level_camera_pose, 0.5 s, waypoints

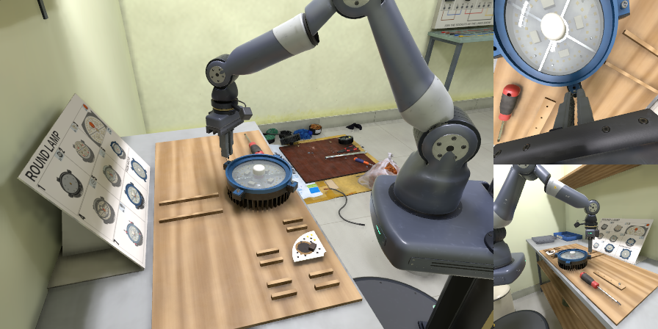R -66 439 784, -1 100 -2, -53 -3 -85, 8. Camera 545, -1 52 85, 100 2 0
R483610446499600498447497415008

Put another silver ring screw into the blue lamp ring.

R483614446497600496447495415000
